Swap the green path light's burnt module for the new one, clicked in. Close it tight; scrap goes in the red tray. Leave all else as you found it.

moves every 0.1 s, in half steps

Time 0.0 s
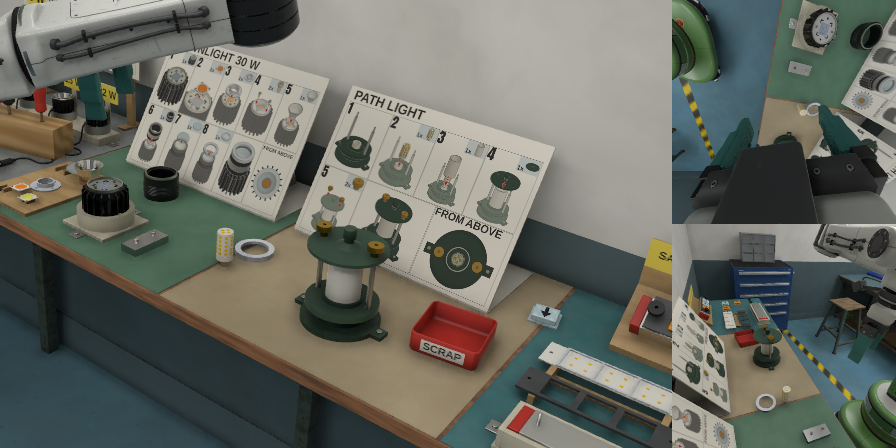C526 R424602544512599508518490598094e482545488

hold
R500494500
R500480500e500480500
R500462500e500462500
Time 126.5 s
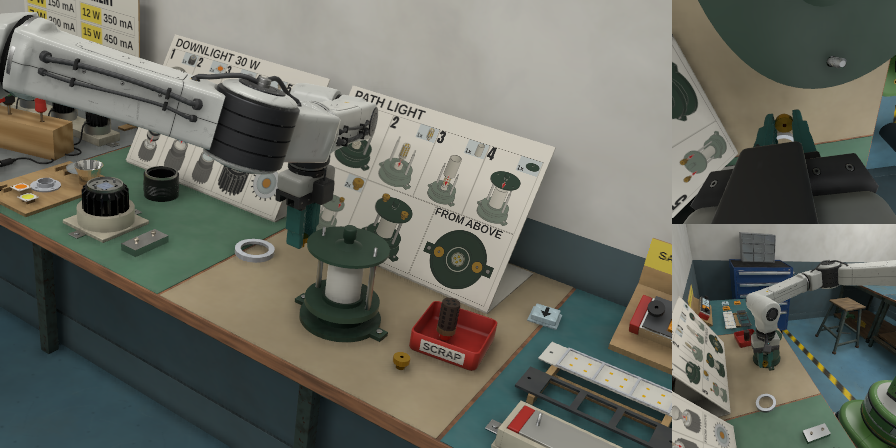C526 R502654546500600501444501417025e484576467

R509442481498462500500
R509446479500462500500
R510448473500462502500
R512448469500462502500
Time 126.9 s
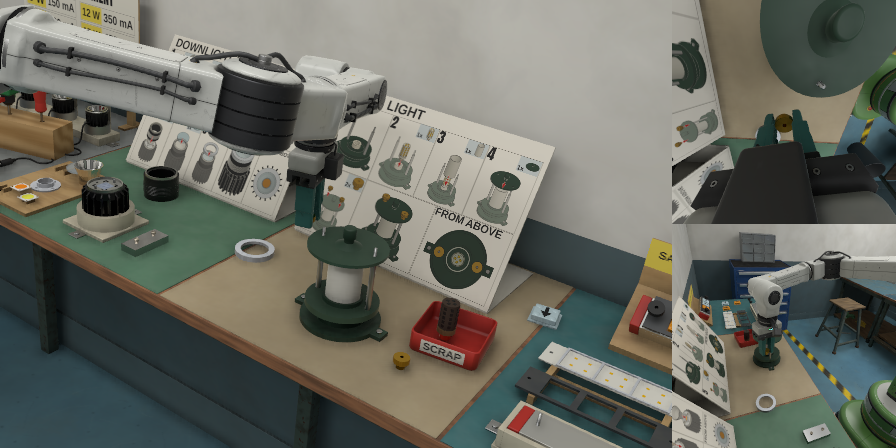C526 R504642541500600500469500405025e485569462

R515454466500462500500
R517458460500464500500
R520468454500466500500
R520476452500470500500
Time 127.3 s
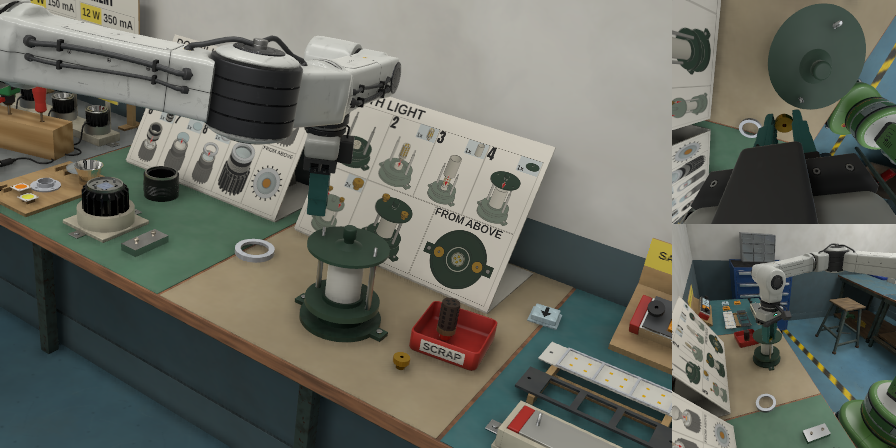C526 R508633533500600500496500400025e485563454

R515492460500480500500
R512502473500490500500
R506504487
hold
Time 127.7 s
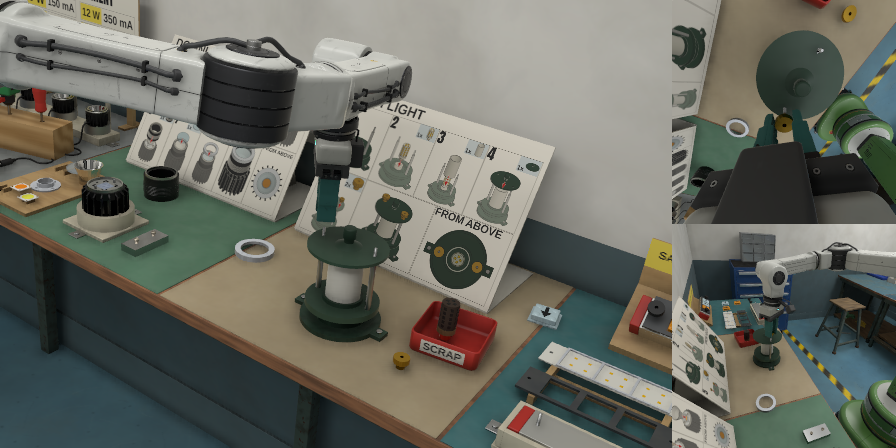C526 R510632527500600500505500400025e484563449

hold
hold
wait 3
R500504500
R500510500
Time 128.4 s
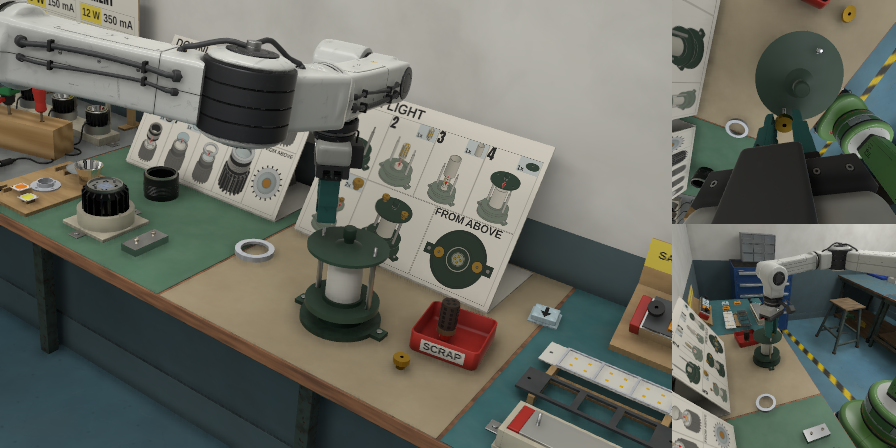C526 R510633527500600500505500400025e484563449

R500518500
R500522500
R500522500
R500516500
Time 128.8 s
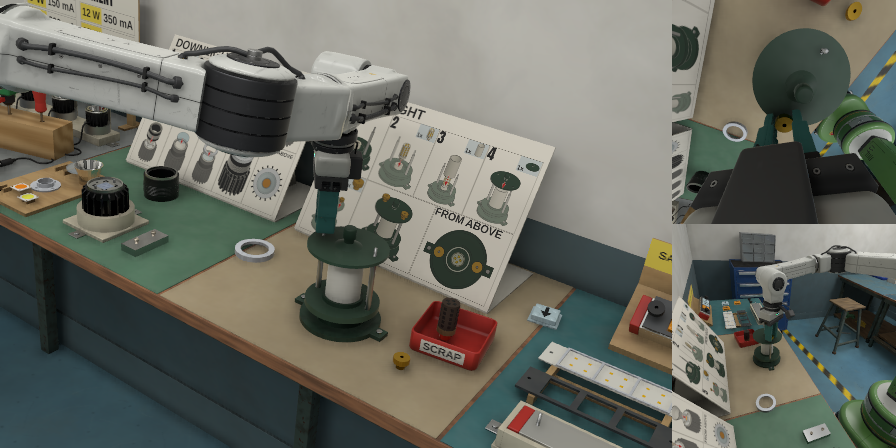C526 R510638527500600500505500400025e484565450

R500510500
R498506500498506500500
R500502500498546500500
R500502500500588500500
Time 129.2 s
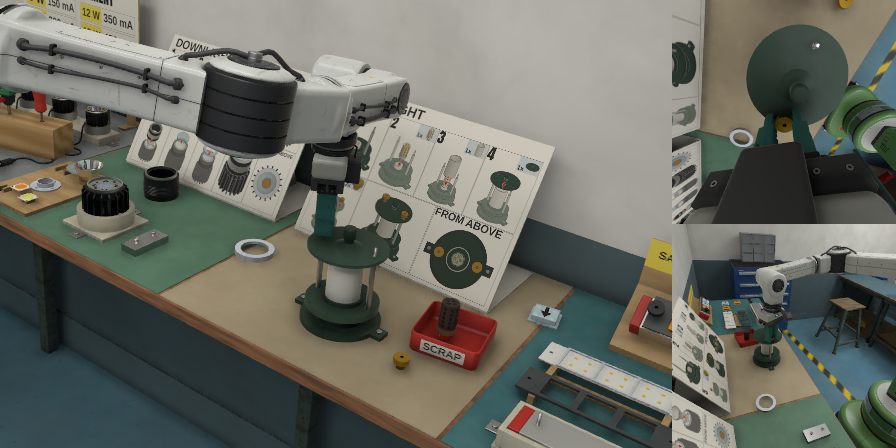C526 R510638527500600500483500401025e484566450

R500502500500608500500e498510498
R500502500500614500500
R500502500500614500500
R500502500500614500500
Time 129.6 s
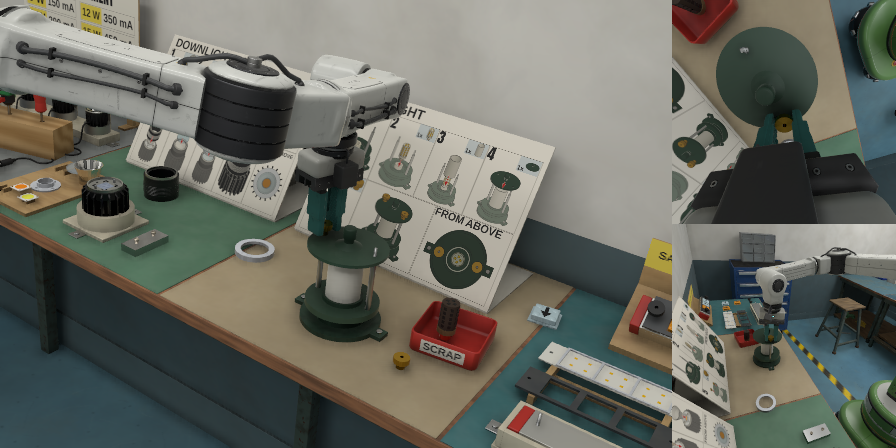C526 R510638527500600500417500445025e484567450

R500502500500614500500
R500502500500614500500e498514500
R500502500500614500500
R500502500500616500500
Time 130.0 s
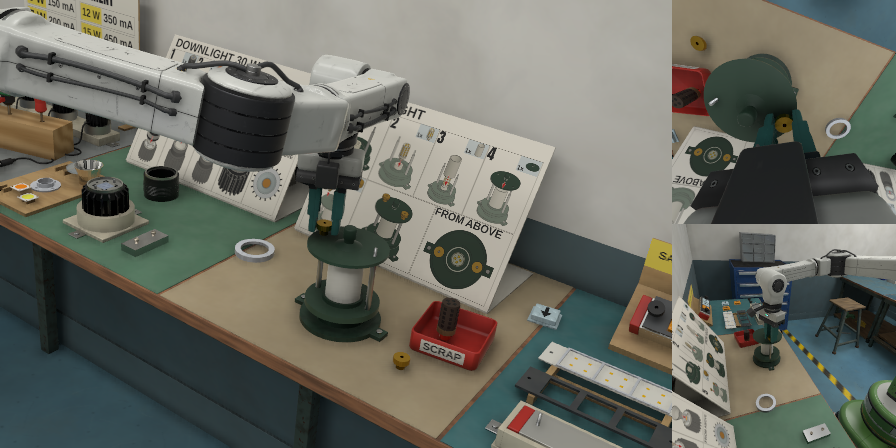C526 R510638527500600500403500524025e483569450

R500502500500616500500
R500502500500614500500
R500502500500614500500
R500502500500614500500e497514496
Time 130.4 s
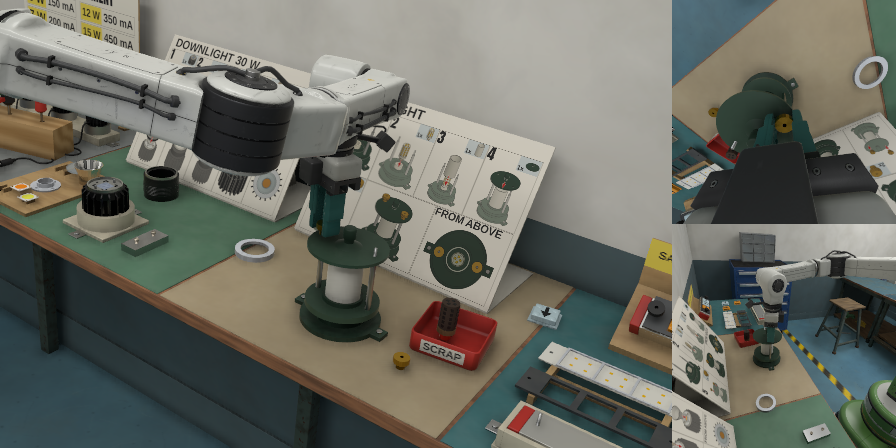C526 R510639527500600500452500588025e483570449

R500502500500614500500
R500502500500614500500
R500502500500614500500
R500502500500614500500
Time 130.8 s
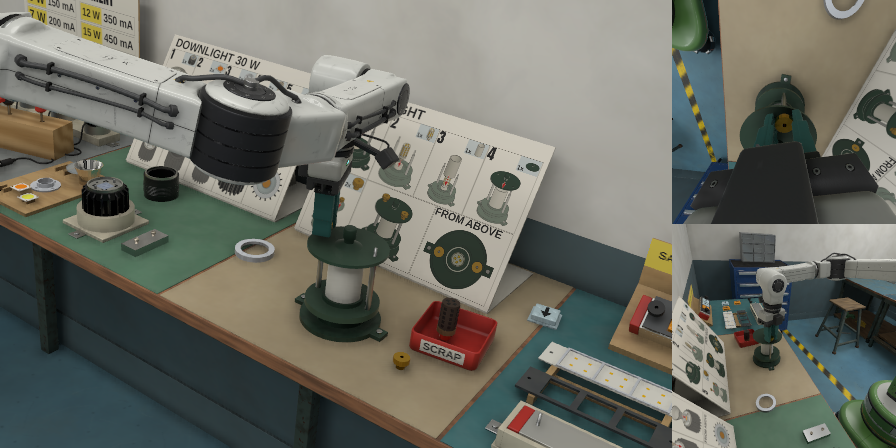C526 R510639527500600500532500595025e483572449

R500502500500614500500e496520499
R500502500500614500500
R500502500500616500500
R500502500500616500500
